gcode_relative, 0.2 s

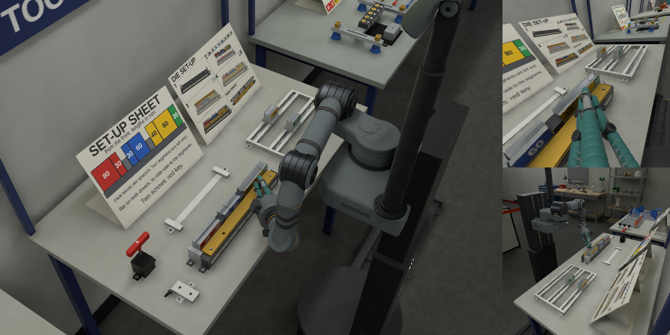R 378 121 944, 68 -68 -25, -52 -70 48, 15. Base. Camera -223 1146 2295, 36 -58 -73, -85 -53 0

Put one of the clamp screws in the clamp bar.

G91 G1 X0.0 Y-0.2 Z-3.6 A0.0 B0.0 C0.0 S8.4
